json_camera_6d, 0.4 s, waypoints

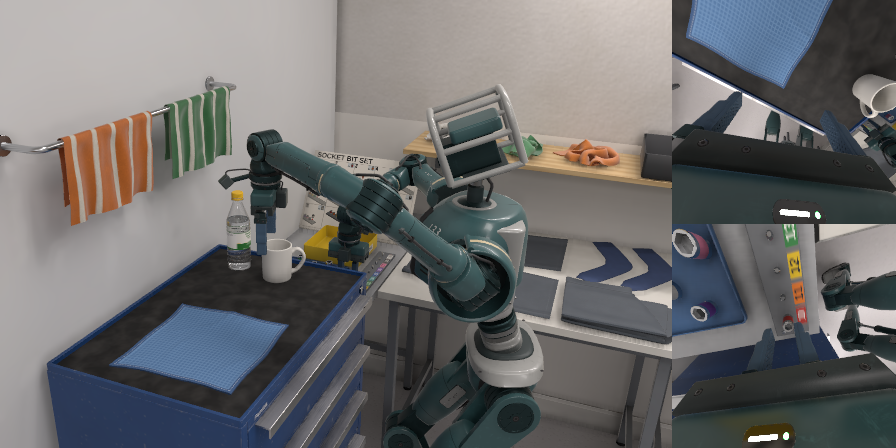R 34 165 2019, -3 93 37, 93 16 -33, 29. L -152 31 1490, -2 93 37, 7 -37 93, 110. Base. Camera 973, 2 -93 -37
{"right": {"position": [0.034, 0.165, 2.019], "rotation": [0.362, -0.332, 0.871, 0.932, 0.157, -0.327], "gripper": 0.029}, "left": {"position": [-0.152, 0.031, 1.490], "rotation": [-0.997, -0.048, 0.059, 0.073, -0.372, 0.926], "gripper": 0.110}, "base": [0.000, 0.000, 0.000]}

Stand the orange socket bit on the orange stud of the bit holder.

{"right": {"position": [-0.062, 0.110, 2.116], "rotation": [0.361, -0.333, 0.871, 0.932, 0.155, -0.327], "gripper": 0.029}, "left": {"position": [-0.152, 0.031, 1.490], "rotation": [-0.997, -0.048, 0.059, 0.073, -0.371, 0.926], "gripper": 0.110}, "base": [0.000, 0.000, 0.000]}
